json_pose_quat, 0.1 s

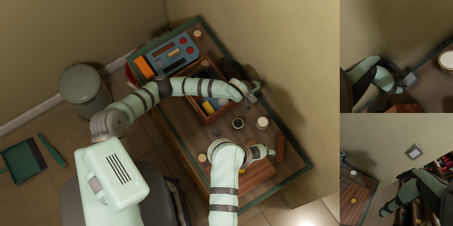R 476 -2 470, 0 0 -100, 100 0 0, 81, tips 13 -10 103, 18 89 104, 3 90 105. L 617 316 87, -1 0 -100, -91 -42 1, 41, tips 13 -12 104, 18 -66 105, 3 -66 105. Base. Camera 273 -203 1615, 0 33 -95, 97 -24 -8
{"right": {"position": [0.476, -0.002, 0.470], "rotation": [0.001, 0.708, 0.706, 0.001], "gripper": 0.081, "thumb": [0.013, -0.010, 0.103], "index": [0.018, 0.089, 0.104], "middle": [0.003, 0.090, 0.105]}, "left": {"position": [0.617, 0.316, 0.087], "rotation": [0.002, 0.841, -0.541, -0.003], "gripper": 0.041, "thumb": [0.013, -0.012, 0.104], "index": [0.018, -0.066, 0.105], "middle": [0.003, -0.066, 0.105]}, "base": [0.000, 0.000, 0.000]}

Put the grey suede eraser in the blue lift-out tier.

{"left": {"position": [0.621, 0.317, 0.076], "rotation": [0.000, 0.841, -0.541, 0.000]}}
